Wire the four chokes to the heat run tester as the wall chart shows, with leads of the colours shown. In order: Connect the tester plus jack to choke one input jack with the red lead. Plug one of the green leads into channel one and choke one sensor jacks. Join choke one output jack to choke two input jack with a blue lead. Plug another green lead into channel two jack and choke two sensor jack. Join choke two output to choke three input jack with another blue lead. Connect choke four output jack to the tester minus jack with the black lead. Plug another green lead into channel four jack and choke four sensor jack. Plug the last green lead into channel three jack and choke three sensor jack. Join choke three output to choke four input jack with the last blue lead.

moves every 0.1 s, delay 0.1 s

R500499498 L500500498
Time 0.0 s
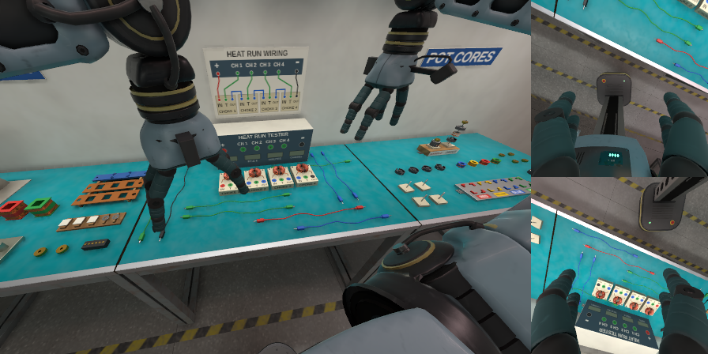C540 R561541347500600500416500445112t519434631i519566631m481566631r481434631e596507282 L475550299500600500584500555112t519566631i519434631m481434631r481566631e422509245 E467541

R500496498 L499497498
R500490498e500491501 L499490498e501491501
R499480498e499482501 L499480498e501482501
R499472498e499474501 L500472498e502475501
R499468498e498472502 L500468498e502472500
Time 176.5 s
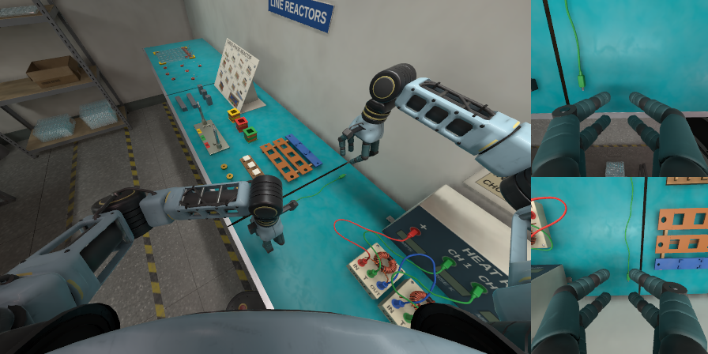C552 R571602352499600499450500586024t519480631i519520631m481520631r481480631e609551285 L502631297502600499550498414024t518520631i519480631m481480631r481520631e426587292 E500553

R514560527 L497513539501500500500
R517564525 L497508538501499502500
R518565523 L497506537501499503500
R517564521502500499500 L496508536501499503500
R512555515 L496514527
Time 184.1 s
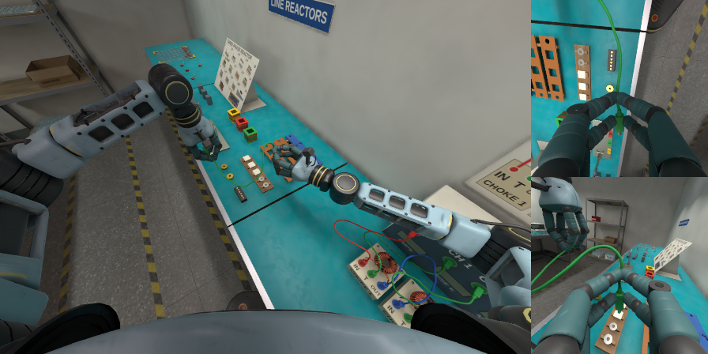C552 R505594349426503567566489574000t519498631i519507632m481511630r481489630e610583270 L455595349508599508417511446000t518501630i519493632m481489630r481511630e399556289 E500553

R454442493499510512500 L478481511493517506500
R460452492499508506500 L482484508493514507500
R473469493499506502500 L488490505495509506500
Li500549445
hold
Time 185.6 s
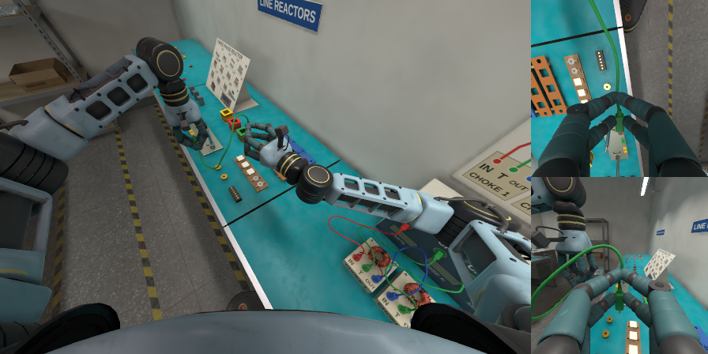C552 R491576347434497575575498566000t519498631i519507632m481511630r481489630e600581284 L448590352501600498408501461000t518501630i519493632m481489630r481511630e403552291 E500553

B492494459
B490493452
L501499498 B488493446
B487492441
B486492436
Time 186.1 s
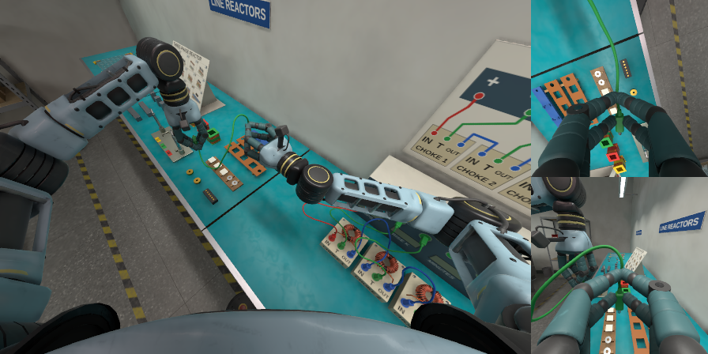C552 R491576347434497575575498566000t519498631i519507632m481511630r481489630e598581285 L448590352501600498408500461000t518501630i519493632m481489630r481511630e401552290 E500553

Lt500464468 B485491432
B485491428
Ri500451442 B484490425
B483490421
B482490419
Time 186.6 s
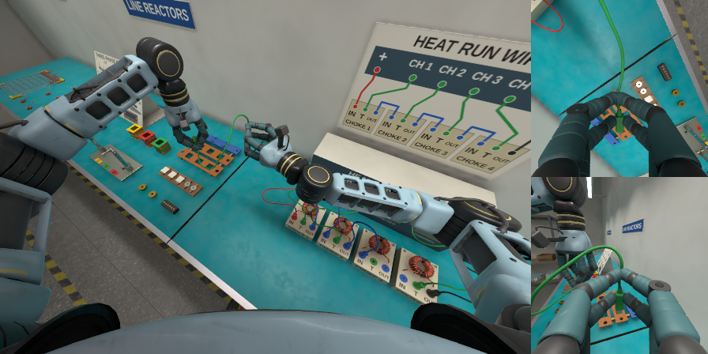C552 R491576347434497575575498566000t519498631i519507632m481511630r481489630e598581286 L448590352501600498408500461000t518501630i519493632m481489630r481511630e401552290 E500553

B482490418
B482489417
B482489416
B482489417
B482490418
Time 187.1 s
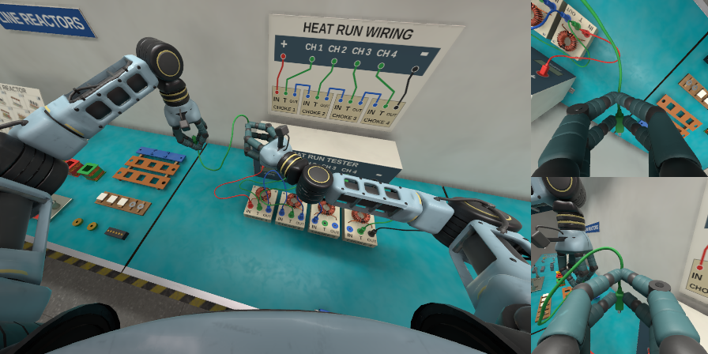C552 R491576347434497575575498566000t519498631i519507632m481511630r481489630e597581286 L448590352501600498408500461000t518501630i519493632m481489630r481511630e400552290 E500553

B483490419
B483490421
B484490424
B484491427
B485491431
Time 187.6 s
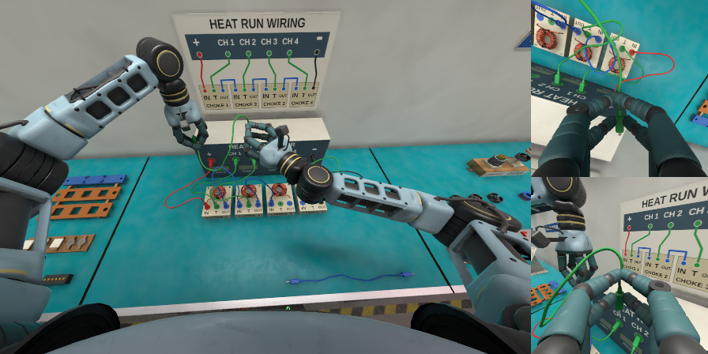C552 R491576347434497575575498566000t519498631i519507632m481511630r481489630e598581286 L448590352501600498408500461000t518501630i519493632m481489630r481511630e401552290 E500553

B486491435
B488492440
B489493445
B490494451
B491494457
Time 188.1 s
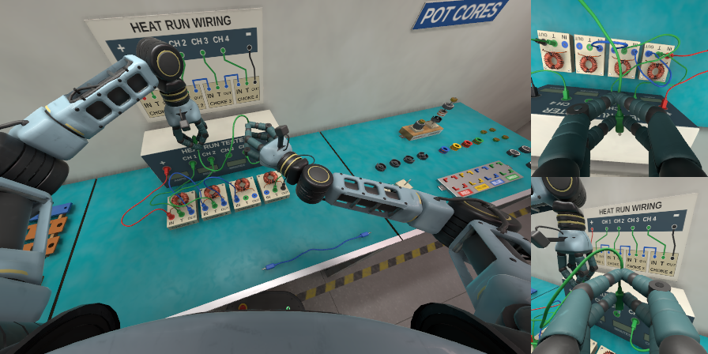C552 R491576347434497575575498566000t519498631i519507632m481511630r481489630e600581283 L448590352501600498408500461000t518501630i519493632m481489630r481511630e403552292 E500553

B492495464
B493496470
B495497477
B497498484
B498499492
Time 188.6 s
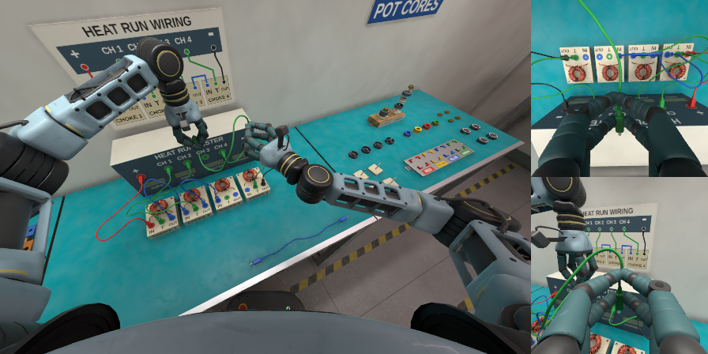C552 R491576347434497575575498566000t519498631i519507632m481511630r481489630e599581284 L448590352501600499408500461000t518501630i519493632m481489630r481511630e403552292 E500553

hold
hold
hold
hold
hold
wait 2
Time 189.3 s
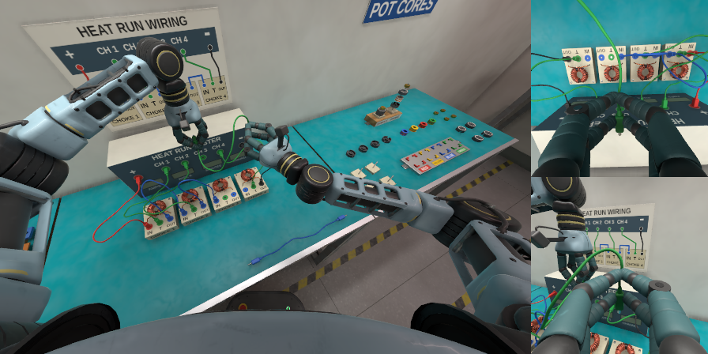C552 R491576347434497575575498566000t519498631i519507632m481511630r481489630e600581283 L448590352501600498408500461000t518501630i519493632m481489630r481511630e403552292 E500553

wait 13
R500502498 L501499499
R499517497499501499500 L504499500503501496500
R498536494499502499500 L508500501505502493500
R493554487499503498500 L510504503506502492500
R488564478 L511510505504502493500
R482567468501501499500 L517515508502501496500
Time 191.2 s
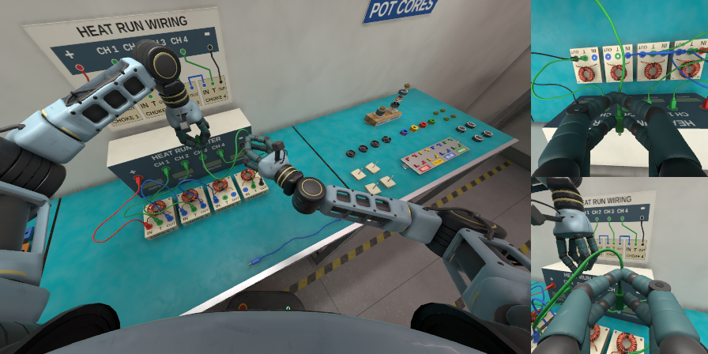C552 R490588345435499576576497564000t519498631i519507632m481511630r481489630e599587280 L450590353508600503407508463000t518501630i519493632m481489630r481511630e402553291 E500553

R480566460502500500500 L523518511499500500500
R478564456502498501500e479536470 L534518511499500503500
R477563456e477530474 L541518510499501504500
R472563468501496501500e470525484 L536522507500501504500
R467560482502496501500e462520494 L520529505
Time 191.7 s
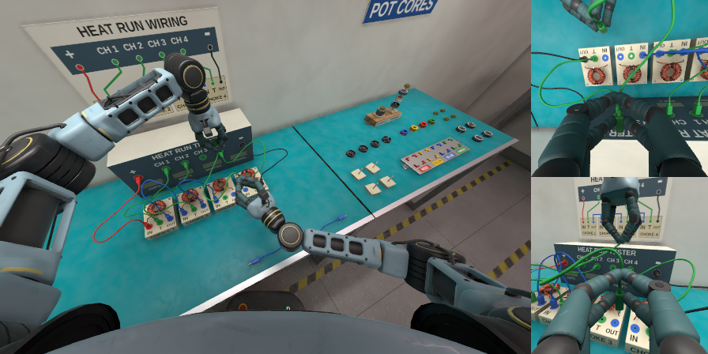C552 R481616329435497576576496565000t519498631i519507632m481511630r481489630e590603268 L462598358507600502407507464000t518501630i519493632m481489630r481511630e410555296 E500553

R467546500502496501500 L490537501500499502500
R471530511 L462542498499497502500
R477516516 L445543493497496503500
R482509516499499499500 L443541492496496504500
R484506516498500500500 L458537496497497503500
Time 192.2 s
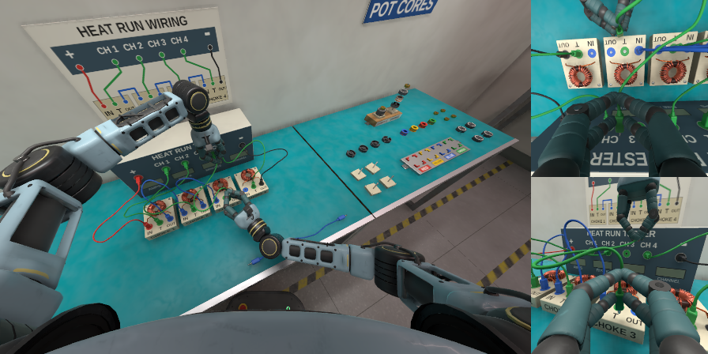C552 R468632331432494573573496568000t519498631i519507632m481511630r481489630e574608269 L451616358502600499408502461000t518501630i519493632m481489630r481511630e408562294 E500553

R484505517498500500500 L476532502
R488504513498500500500 L490521504
hold
hold
hold
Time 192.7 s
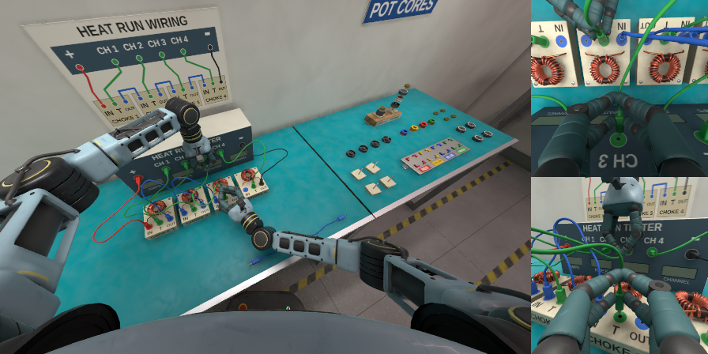C552 R463634336432496573573497568000t519498631i519507632m481511630r481489630e568608271 L444625359501600498409500460000t518501630i519493632m481489630r481511630e407565292 E500553

hold
hold
hold
R502500500 L502499499
hold
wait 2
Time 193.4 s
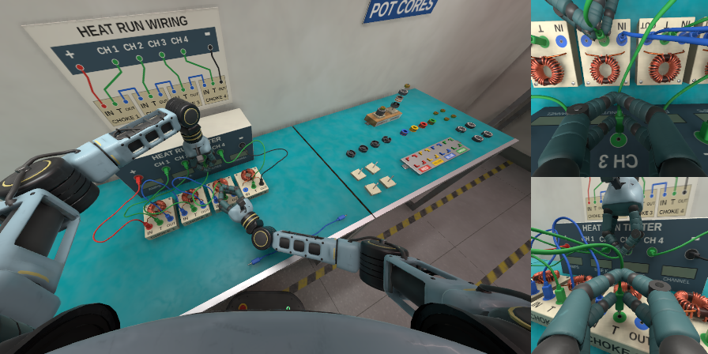C552 R464634336432496573573497568000t519498631i519507632m481511630r481489630e568608271 L445624359501600498409500460000t518501630i519493632m481489630r481511630e407565292 E500553

L501499499
R501500499 L501499502499499500500
R501501500 L501499504498498499500
R501503500 L501499506497498499500
R501504500 L500500506498498499500
R501506499 L499500506
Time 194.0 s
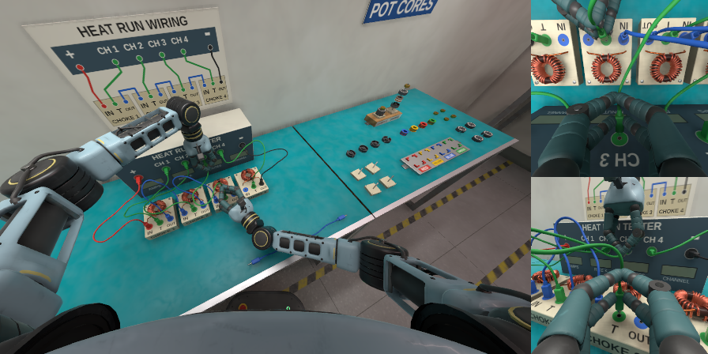C552 R464634337432496573573497568000t519498631i519507632m481511630r481489630e568608271 L445624360502600496409500458000t518501630i519493632m481489630r481511630e409565294 E500553

R500506499 L498500505
R500506499 L497499505
R501507499 L498499506
R501508500 L498500507
R500509500 L497501508
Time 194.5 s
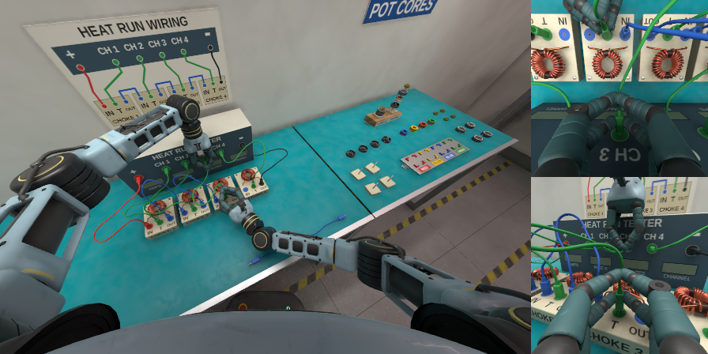C552 R464637337432495573573497568000t519498631i519507632m481511630r481489630e567608272 L444625363502600495410500457000t518501630i519493632m481489630r481511630e412565296 E500553

R500510500 L496501508
R500511500 L496501509
R500512501r500547452 L497501508
R500509501
hold
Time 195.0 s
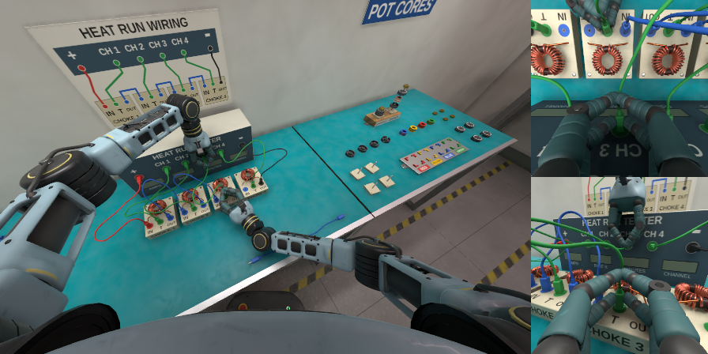C552 R463639338432495573573497568000t519498631i519507632m481511630r481489630e564608274 L443625366502600495410500457000t518501630i519493632m481490630r481511630e414565298 E500553

hold
R501504499 L499499503
R502500498t500531474i500455453m500456461r500543461 L501498500t501470475i500545455m500543461r500456461e494495498
R502499498t500511490i500475481m500475485r500525485 L501498499t500491491i500524482m500524485r500475485
Rt500489499i500503497m500500499r500500499 Lt500513500i500495497m500498499r500501499
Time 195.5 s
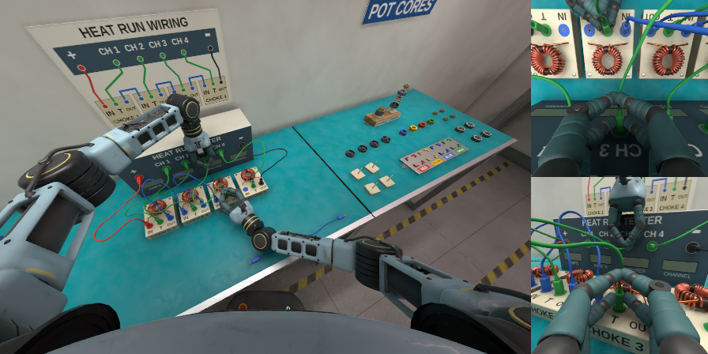C552 R464638337432495573573497568000t519497630i519507632m481511630r481489630e566608272 L443625364502600495410500457000t518502630i519493631m481489630r481512630e413564297 E500553

Rt500484501i500512499m500507501r500493501 L501497499t500518502i500487500m500490501r500509501
R503499496t500484502i500514500m500508501r500493501 L501496499t500517502m500489501r500509500
R508497491t500491502i500510501m500507501r500493501 L501488499t500509501r500508500
R515494484t500498500m500503500r500497500 L502478498m500496500r500503500
R524490477499499498500t500501500e534499492 L502467498m500499500r500500501
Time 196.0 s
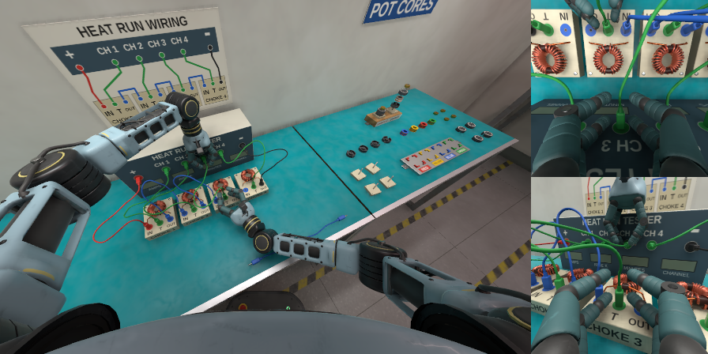C552 R465638335432496573573497568021t519481631i519518631m481519631r481481631e568609270 L443623364502600495410500457023t518520631i519481631m481479631r481521631e412563296 E500553

R532488474498497495500m500499500r500501500 L502459497m500501500r500499500
R540489478496491489500i500500501 L502455497r500499500
R544492483495485484500t500498500i500502500m500501500r500499500 L504453495500499500500
R544496490494481481500 L517453490503492498500
R544500496494480481500i500501500 L532456484506483496500
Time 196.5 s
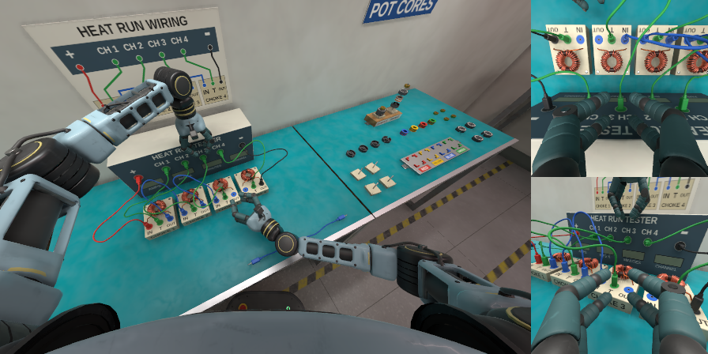C552 R479635327425510566565491575022t519481631i519519631m481519631r481481631e586605267 L444605363503600496410501456024t518520631i519480631m481480631r481521631e411557296 E500553

R545502501494480482500 L546467475506476496500e492492496
R548503505494481482500 L554480467505472496500
R553501508494482481500 L559496459502470498500
R558499509494483480500 L559510453500470499500
R561496507495483479500 L556523449499470500500
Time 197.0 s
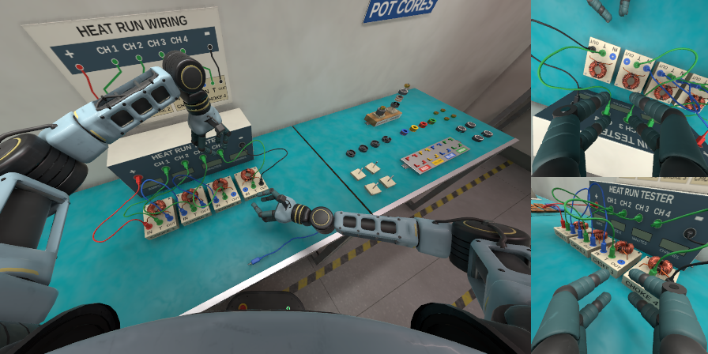C552 R499636327417536542539484591024t519480631i519520631m481520631r481480631e605586274 L464595352506600505431508428024t518520631i519480631m481480631r481521631e408554295 E500553

R563494505496484478500 L552531446498471501500
R563493500496484476500 L547536443497472501500
R563493495497484474500 L542539440496473501500
R563494490497484472500 L536540438496473501500
R563497487498484469500 L531541437497472501500e514524500
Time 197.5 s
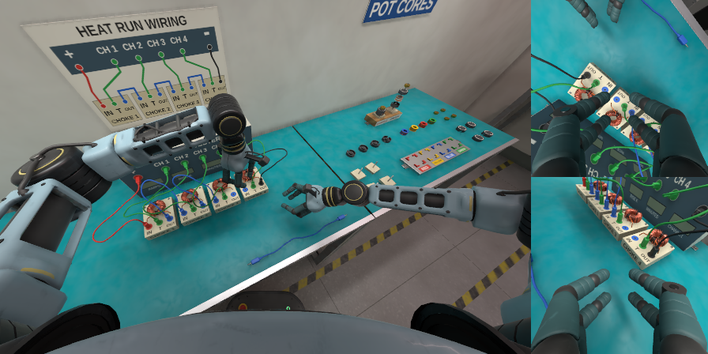C552 R526635326427566519508480598024t519480631i519520631m481520631r481480631e617558274 L486610327501600504469504405024t518520631i519480631m481480631r481521631e414564297 E500553

R563499484499483467500e512473484 L525540436497471501500
R563501483500483464500e510485483 L521538435497471500500
R560503483500483463500e507490489 L517537437497470500500
R556504486500484462500e502492497 L515535439498469499500
R551506490499484462500e497495507 L513536443499467499500
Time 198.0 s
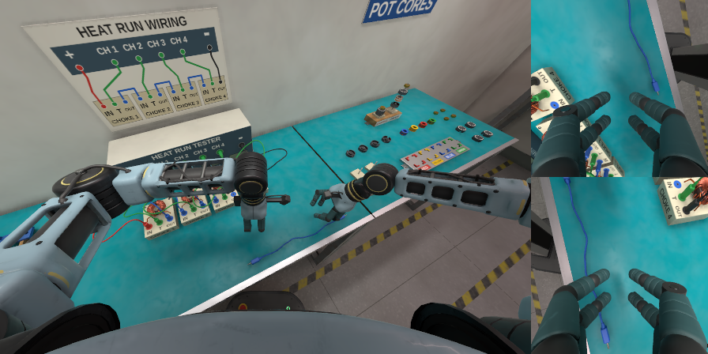C552 R550636320458591506478483596024t519480631i519520631m481520631r481480631e621551269 L494625304499600501506501400024t518520631i519480631m481480631r481521631e418573296 E500553

R544507494498485463500e491496517 L512536447499468499500
R533511499498489470500e489497521 L509535459499474500500
R522514502499492479500e488499522 L506532473500483500500
R512512503500496488500e491501516 L503522486500491500500
R505506501500498494500e495501509 L501512493
